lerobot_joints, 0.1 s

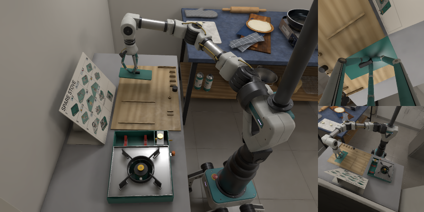R joints 115 71 -98 65 -89 99 -118, 571 -566 108, -2 0 -100, 37 -93 0, 10, tips 0 -12 198, 8 5 198, -11 6 199. Torso joints 227. Base. Camera 592 474 963, -12 -65 -75, -99 14 4
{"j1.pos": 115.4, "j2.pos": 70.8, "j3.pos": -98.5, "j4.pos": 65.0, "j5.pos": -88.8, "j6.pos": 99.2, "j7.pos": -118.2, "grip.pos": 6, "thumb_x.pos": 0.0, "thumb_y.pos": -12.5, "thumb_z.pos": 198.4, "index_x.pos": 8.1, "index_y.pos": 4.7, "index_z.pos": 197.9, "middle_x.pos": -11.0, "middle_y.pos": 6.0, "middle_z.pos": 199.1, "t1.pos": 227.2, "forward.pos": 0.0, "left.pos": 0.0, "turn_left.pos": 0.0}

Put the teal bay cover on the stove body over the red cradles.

{"j1.pos": 115.0, "j2.pos": 68.7, "j3.pos": -97.1, "j4.pos": 71.4, "j5.pos": -87.2, "j6.pos": 100.4, "j7.pos": -109.8, "grip.pos": 0, "thumb_x.pos": 0.0, "thumb_y.pos": -0.5, "thumb_z.pos": 194.6, "index_x.pos": -1.9, "index_y.pos": -1.2, "index_z.pos": 194.0, "middle_x.pos": 4.3, "middle_y.pos": -7.6, "middle_z.pos": 192.0, "t1.pos": 227.2, "forward.pos": 0.0, "left.pos": -0.1, "turn_left.pos": 0.0}
